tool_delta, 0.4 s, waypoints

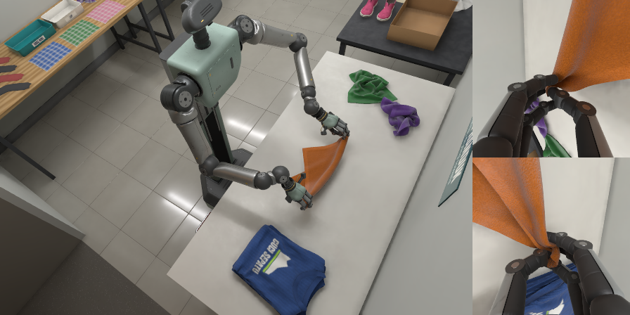R 134 1354 565, 47 85 -25, 71 -53 -47, 0, tips 0 -3 141, 23 -2 143, 0 14 147, -23 -12 141. L 377 1362 948, 71 60 -36, -53 80 29, 0, tips 0 3 143, 23 1 142, 0 -15 149, -23 8 141. Base. Camera 2266, -12 84 53, 99 14 0

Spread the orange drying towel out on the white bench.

R500521552502500500500t500514492i500496498m500483494r500499500 L506498556490504504499t500481488i500502499m500522491r500500499 B500500500
